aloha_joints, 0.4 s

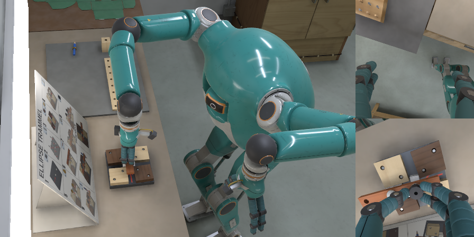R joints 131 29 -89 77 108 -82 15, 504 74 72, -2 0 -100, 51 86 -1, 16, tips 0 -17 145, 12 17 146, -12 16 146. L joints 67 133 -30 107 -53 94 -78, 353 463 238, 0 0 -100, 0 -100 0, 126, tips 0 75 145, 12 -74 147, -12 -74 147. Torso joints 377. Base. Camera 929 986 1339, -37 -57 -73, -89 46 9
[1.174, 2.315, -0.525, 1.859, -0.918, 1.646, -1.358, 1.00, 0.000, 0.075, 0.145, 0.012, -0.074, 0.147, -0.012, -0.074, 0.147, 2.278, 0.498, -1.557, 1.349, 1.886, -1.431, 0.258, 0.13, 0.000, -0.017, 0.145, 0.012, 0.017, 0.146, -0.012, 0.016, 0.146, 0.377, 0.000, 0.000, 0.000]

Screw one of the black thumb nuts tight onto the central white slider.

[1.173, 2.315, -0.526, 1.861, -0.919, 1.644, -1.357, 1.00, 0.000, 0.075, 0.145, 0.012, -0.074, 0.147, -0.012, -0.074, 0.147, 2.336, 0.499, -1.650, 1.361, 1.963, -1.358, 1.189, 0.01, 0.000, -0.010, 0.143, 0.012, 0.012, 0.144, -0.012, 0.010, 0.144, 0.378, 0.000, 0.000, 0.000]
